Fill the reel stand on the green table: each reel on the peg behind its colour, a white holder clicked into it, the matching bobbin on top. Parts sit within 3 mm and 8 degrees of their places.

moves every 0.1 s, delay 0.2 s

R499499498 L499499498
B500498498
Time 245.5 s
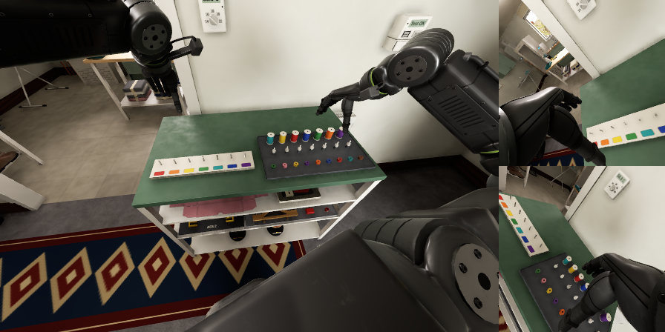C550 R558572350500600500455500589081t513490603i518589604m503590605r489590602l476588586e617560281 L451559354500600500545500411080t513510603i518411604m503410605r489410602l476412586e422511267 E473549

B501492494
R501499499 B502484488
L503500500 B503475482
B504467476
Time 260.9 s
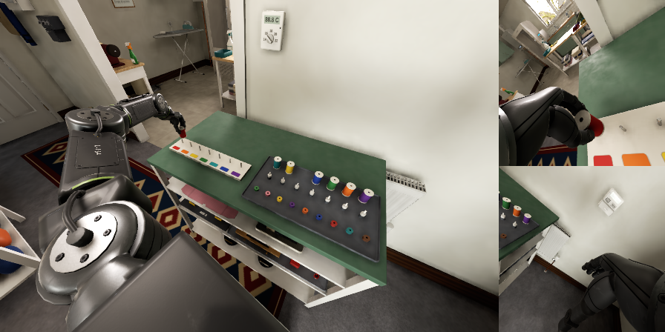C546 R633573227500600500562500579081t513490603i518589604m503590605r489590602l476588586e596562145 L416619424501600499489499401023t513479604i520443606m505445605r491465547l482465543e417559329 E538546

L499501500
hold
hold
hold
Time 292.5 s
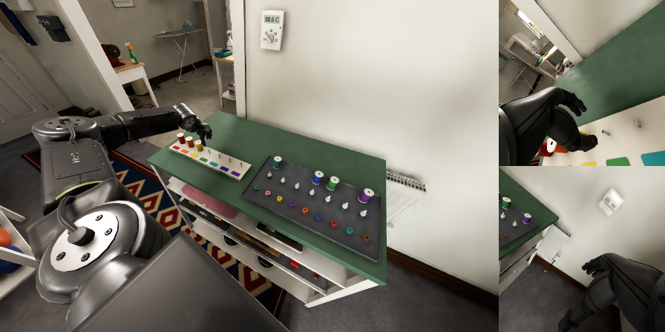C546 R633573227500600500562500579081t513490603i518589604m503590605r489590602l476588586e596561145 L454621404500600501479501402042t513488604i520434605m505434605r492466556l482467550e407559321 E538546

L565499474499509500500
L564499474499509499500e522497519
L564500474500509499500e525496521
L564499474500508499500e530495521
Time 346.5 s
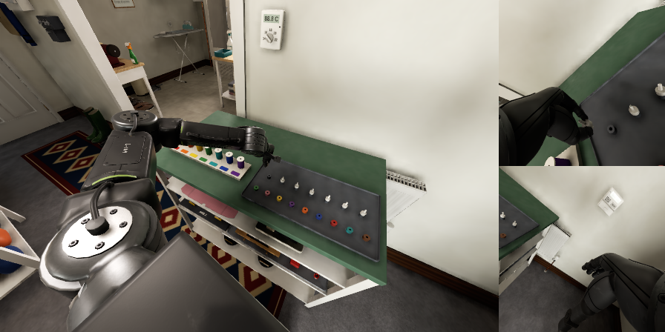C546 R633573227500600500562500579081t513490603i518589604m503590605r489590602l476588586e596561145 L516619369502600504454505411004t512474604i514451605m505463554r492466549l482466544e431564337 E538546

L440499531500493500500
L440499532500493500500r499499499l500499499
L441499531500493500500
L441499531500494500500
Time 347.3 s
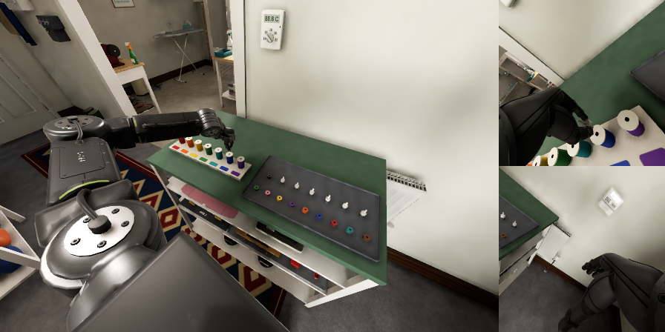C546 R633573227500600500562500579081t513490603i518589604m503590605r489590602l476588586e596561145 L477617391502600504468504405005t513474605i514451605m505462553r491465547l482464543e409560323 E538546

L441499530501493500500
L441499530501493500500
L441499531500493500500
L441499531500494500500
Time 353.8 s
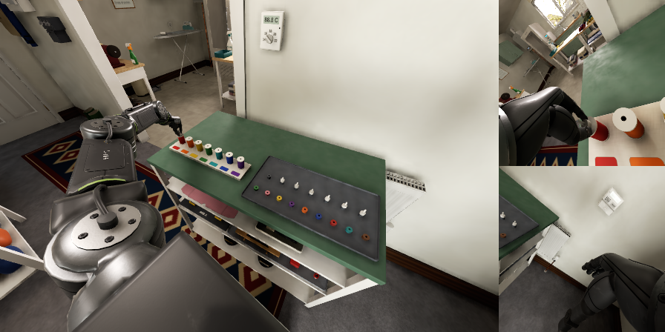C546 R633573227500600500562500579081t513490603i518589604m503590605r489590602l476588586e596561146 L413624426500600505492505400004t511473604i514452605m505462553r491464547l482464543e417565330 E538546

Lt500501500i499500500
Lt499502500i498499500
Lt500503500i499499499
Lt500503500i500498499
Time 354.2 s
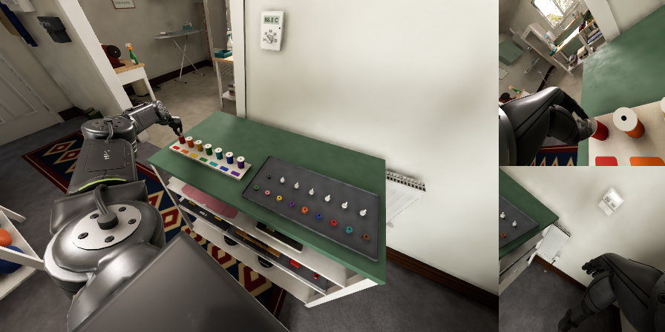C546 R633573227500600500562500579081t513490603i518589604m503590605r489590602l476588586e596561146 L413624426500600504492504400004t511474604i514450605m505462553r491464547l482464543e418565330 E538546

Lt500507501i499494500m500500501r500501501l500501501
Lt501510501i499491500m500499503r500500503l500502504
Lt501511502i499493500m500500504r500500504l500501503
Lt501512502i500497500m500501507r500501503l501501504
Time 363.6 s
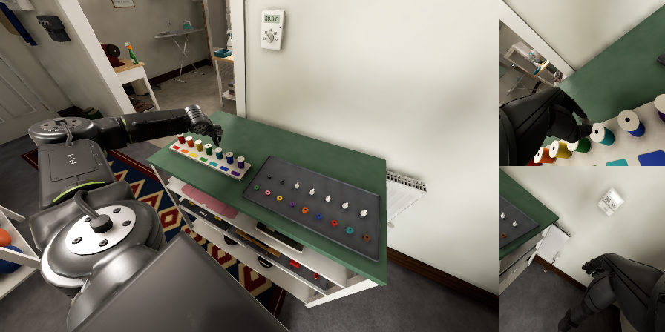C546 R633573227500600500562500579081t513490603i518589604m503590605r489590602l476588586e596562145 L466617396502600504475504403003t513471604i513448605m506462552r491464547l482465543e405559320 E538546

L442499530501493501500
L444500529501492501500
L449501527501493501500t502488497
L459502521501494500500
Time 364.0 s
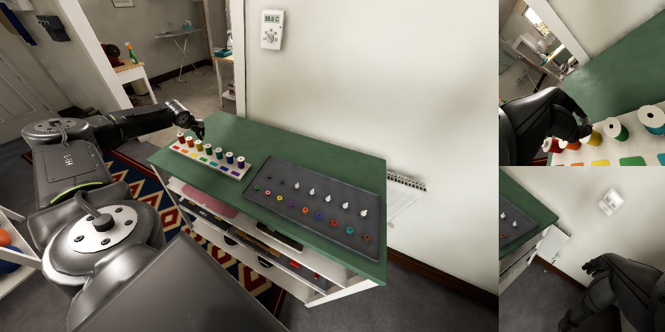C546 R633573227500600500562500579081t513490603i518589604m503590605r489590602l476588586e596562145 L443617408502600504484504401003t513471604i513448605m506462552r491464547l482465543e405559319 E538546

L470503515501496501500
L483503508
hold
hold
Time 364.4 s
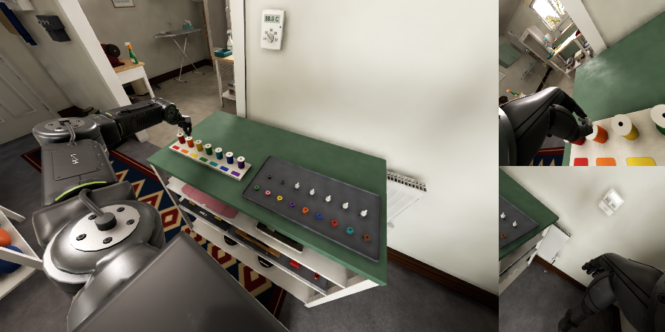C546 R633573227500600500562500579081t513490603i518589604m503590605r489590602l476588586e596562145 L428618417501600504491504400003t513471605i513448605m506462552r491464547l482465543e407560321 E538546

hold
hold
hold
hold
L501499499
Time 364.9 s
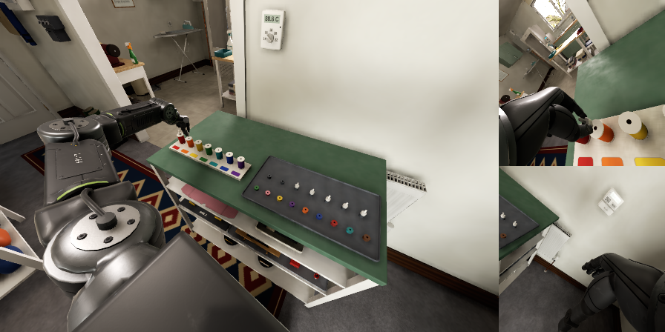C546 R633573227500600500562500579081t513490603i518589604m503590605r489590602l476588586e596562145 L426619418500600505492505400003t513471605i513448605m506462552r491464547l482465543e408560321 E538546

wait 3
L500501498
L500503497
L499505497
L499506498
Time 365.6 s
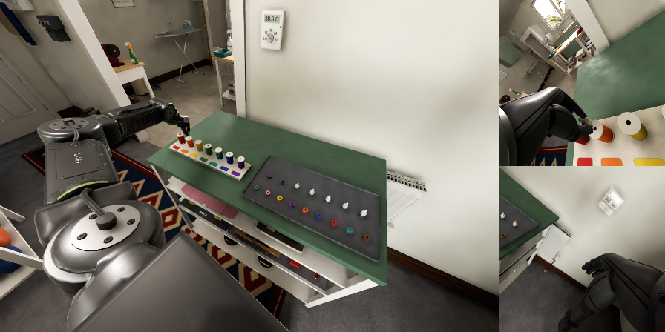C546 R633573227500600500562500579081t513490603i518589604m503590605r489590602l476588586e596562145 L426619418500600505492505400003t513471605i513448605m506462552r491464547l482465543e408560321 E538546

L499506498
L500505498
L500504498
L500504499
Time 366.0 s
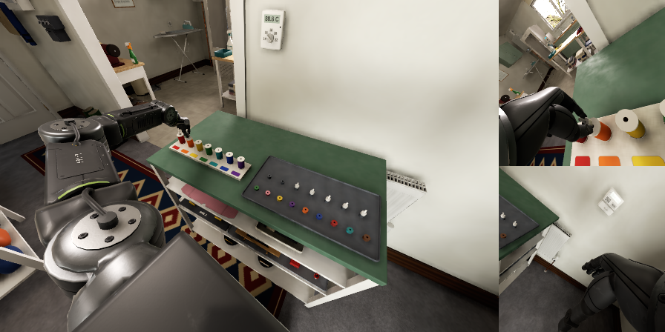C546 R633573227500600500562500579081t513490603i518589604m503590605r489590602l476588586e596562145 L426621417500600505492505400003t513471605i513448605m506462552r491464547l482465543e408560321 E538546

hold
hold
hold
hold
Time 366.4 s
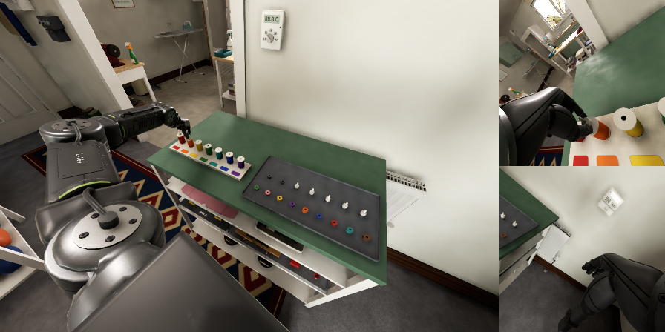C546 R633573227500600500562500579081t513490603i518589604m503590605r489590602l476588586e596562145 L426622417500600505492505400003t513471605i513448605m506462552r491464547l482465543e408560322 E538546

L499503499t502486495i502515495
L499506499t502481492i503520492
L499507499t502480491i503521491
L499508500t502480492i504521491
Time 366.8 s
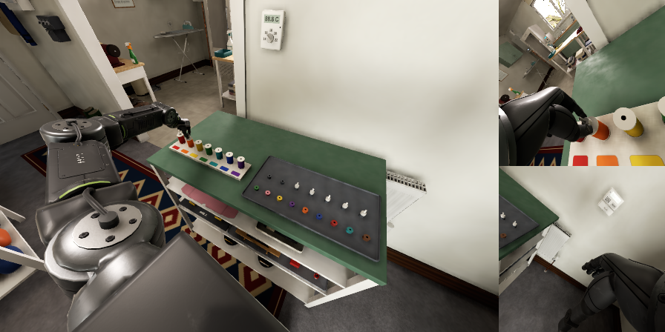C546 R633573227500600500562500579081t513490603i518589604m503590605r489590602l476588586e596562145 L426622417500600505492505400003t513471605i513448605m506462552r491464547l482465543e408561322 E538546

L499508500
L499508500
L499507500499500500500
hold
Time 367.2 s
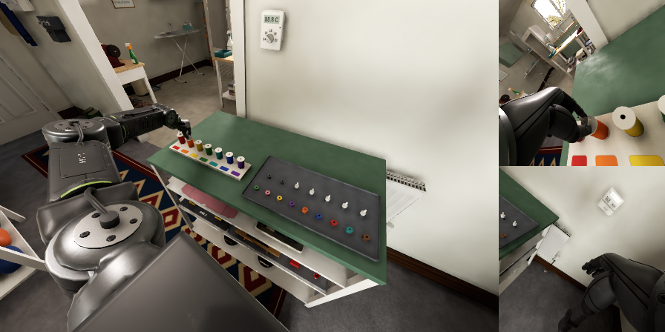C546 R633573227500600500562500579081t513490603i518589604m503590605r489590602l476588586e596562146 L426624418500600505492505400002t512471604i513448605m506462552r491464547l482465543e408561322 E538546

L499506500
hold
hold
Lt502490497i502511497
Lt500501500i500501500
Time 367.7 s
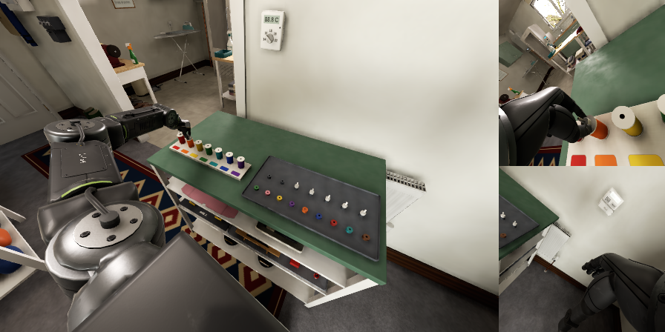C546 R633573227500600500562500579081t513490603i518589604m503590605r489590602l476588586e596562146 L426624418501600505492505400002t512471604i513448605m506462552r491464547l482465543e408561323 E538546

Li500499500
Lt500502500i500499499
Lt500503500i500499499
Lt500504501i500498500
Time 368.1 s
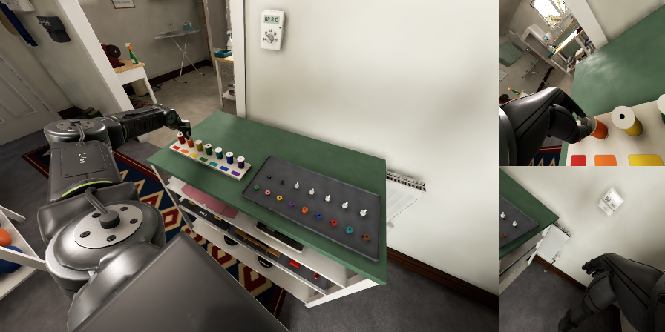C546 R633573227500600500562500579081t513490603i518589604m503590605r489590602l476588586e596562146 L426624418501600505492505400004t512471604i513446606m506462552r491464547l482465543e408561323 E538546

Lt500511501i500494500m500501504r500500502l500500501
Lt501513501i500494500m500502506r500501503l500502504
Lt501515501i500497500m500501507r500501506
Lt501515502m500500505r500501505l500501502
Lt501511502i500501500m500500504l501500501
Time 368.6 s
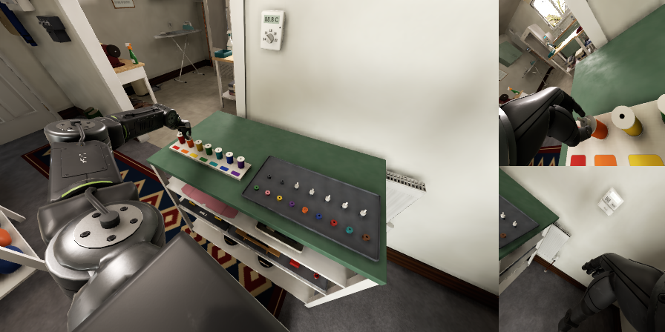C546 R633573227500600500562500579081t513490603i518589604m503590605r489590602l476588586e596562146 L426624418500600504492504400009t512474603i513440605m506464557r491465549l482466545e408561323 E538546

L499499499t500499500l501500501
L499492498t500495500r500500502
L499483498501501500500l500500501
L506474495500503500500l500500501
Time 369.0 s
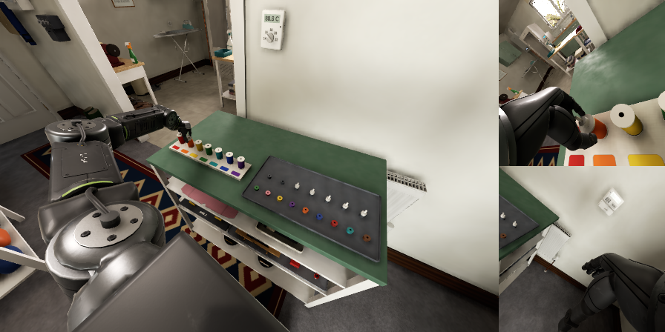C546 R633573227500600500562500579081t513490603i518589604m503590605r489590602l476588586e596562145 L426625417500600504492504400020t513485605i513440605m506464561r491466554l482467547e409561322 E538546

L518470489500505500500m499500501l500500501
L533473482500506499500l500500501
L546482474500507499500t499499500l500500502
L555491470500507500500
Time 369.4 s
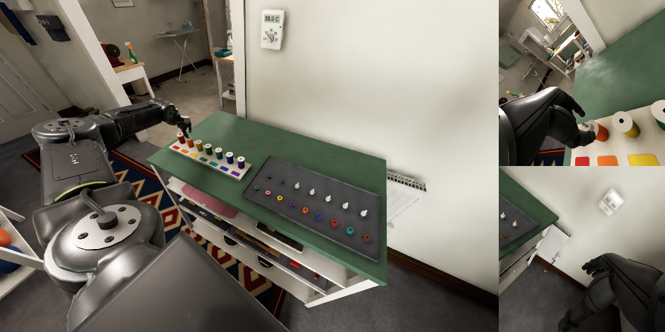C546 R633573227500600500562500579081t513490603i518589604m503590605r489590602l476588586e596562145 L429617415500600505488505401016t513481605i513440605m505464562r491466555l482467549e406559320 E538546

L559497467500508500500
L560499467500507500500l501500500
L559500467499508499500
L559500467499507499500
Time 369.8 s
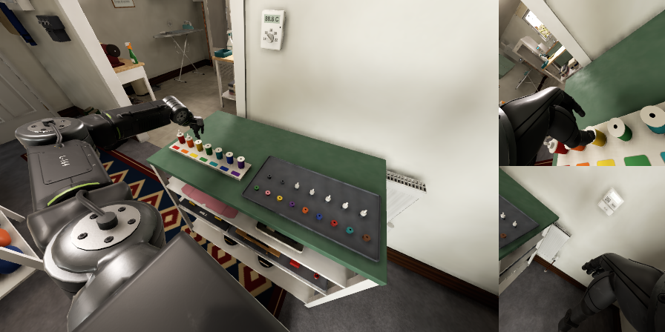C546 R633573227500600500562500579081t513490603i518589604m503590605r489590602l476588586e596562145 L447614406500600505480505402015t512480605i513440605m505464562r491466555l482467550e404558318 E538546

L559499467499508499500
L560499467500507499500
L560499467500508500500
L559500467500508500500
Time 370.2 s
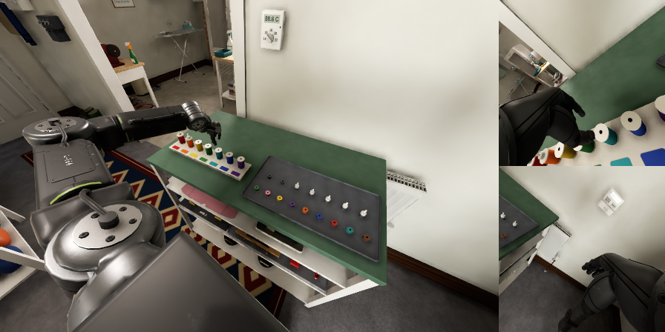C546 R633573227500600500562500579081t513490603i518589604m503590605r489590602l476588586e596562145 L468614394501600505472505404015t512480605i513440605m505464562r491466555l482467550e405558319 E538546

L558500467499508500500
L558500467499507499500e524507520
L558499467499507499500e529504522
L558499467500507500500e534505523
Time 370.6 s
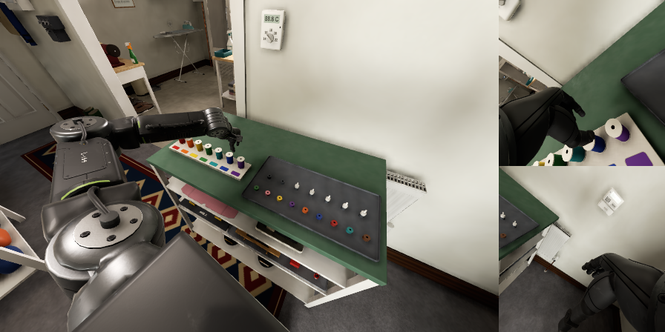C546 R633573227500600500562500579081t513490603i518589604m503590605r489590602l476588586e596562145 L486614384501600505464505407015t512480605i513440605m505464562r491466555l482467550e411561324 E538546

L559499467500508500500
L559500467500508500500
L558499468500507499500
L558499468500507499500
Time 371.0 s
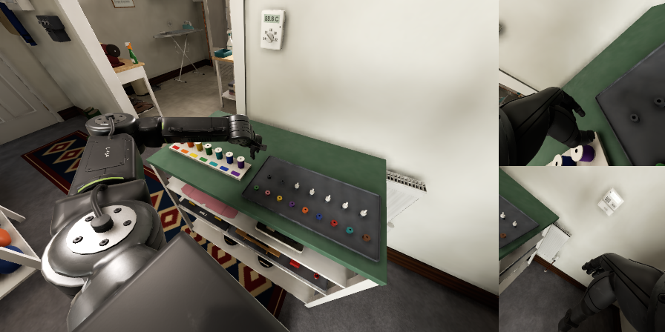C546 R633573227500600500562500579081t513490603i518589604m503590605r489590602l476588586e596562145 L506614373502600504457505410015t512480605i513440605m505464562r491466555l482467550e421563332 E538546

L558499468500507500500
L558501467500507500500e553506515
L558503468500507500500e554505512
L551512471500507499500e550502508
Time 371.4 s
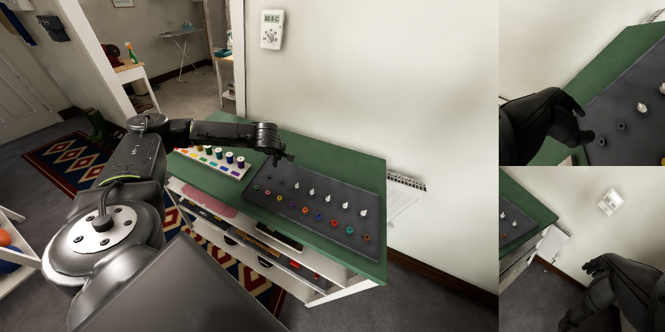C546 R633573227500600500562500579081t513490603i518589604m503590605r489590602l476588586e596562145 L529614361502600504448505415015t512480605i513440605m505464562r491466555l482467550e437567338 E538546

L538524478500507499500e537505504
L522533486500506499500
L509533494500505499500
L502525498
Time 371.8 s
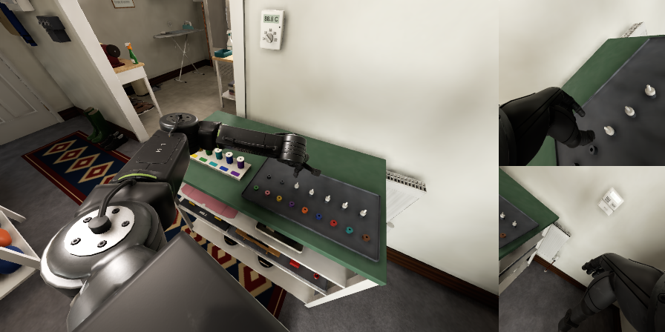C546 R633573227500600500562500579081t513490603i518589604m503590605r489590602l476588586e596562145 L546619351502600504441505419015t512480605i513440605m505464562r491466555l482467550e454568342 E538546

L499513499500502500500
hold
hold
L499500500
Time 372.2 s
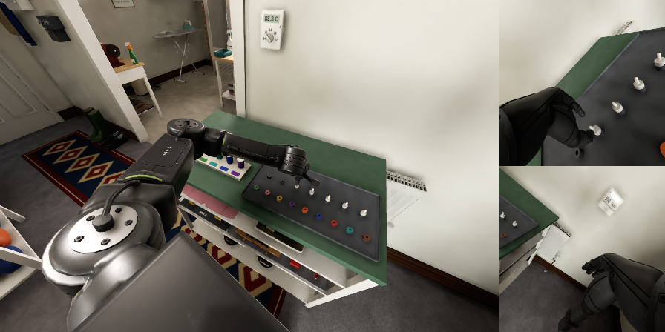C546 R633573227500600500562500579081t513490603i518589604m503590605r489590602l476588586e596562145 L548627350503600504438504421015t512480605i513440605m505464562r491466555l482467550e457572341 E538546

hold
L498505500
L498512500
L498519500
L499521500
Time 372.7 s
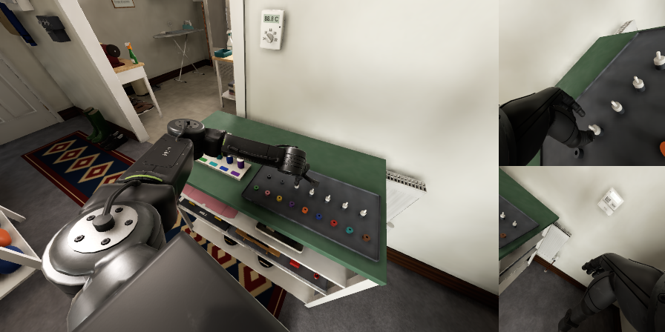C546 R633573227500600500562500579081t513490603i518589604m503590605r489590602l476588586e596562145 L547628350503600503438504421015t512480605i513440605m505464562r491466555l482467550e457572341 E538546

L499517500
hold
hold
hold
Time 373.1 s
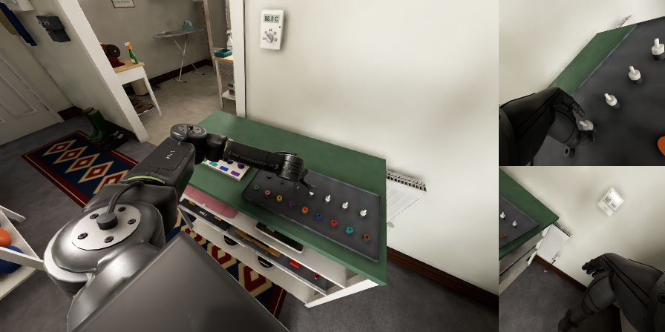C546 R633573227500600500562500579081t513490603i518589604m503590605r489590602l476588586e596562145 L547635350502600503438504422015t512480605i513440605m505464562r491466555l482467550e457575340 E538546

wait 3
L498499500
hold
hold
L498500500
hold
hold
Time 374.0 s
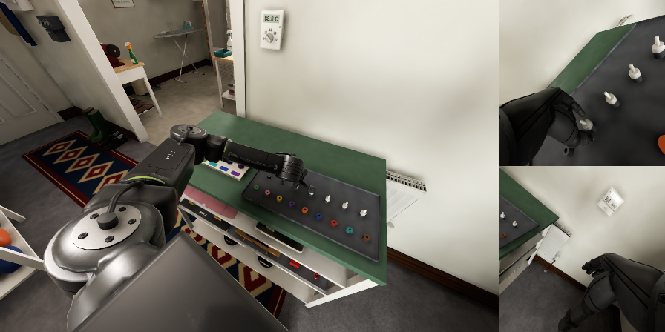C546 R633573227500600500562500579081t513490603i518589604m503590605r489590602l476588586e596562145 L547635351503600504438504421015t512480605i513440605m505464562r491466555l482467550e457576340 E538546

Lt500497500i500502500
L499499500t500495500i500504500
Lt500495500
Lt500495500i500504500
Lt500495500i500504500
Lt500495500i500504500
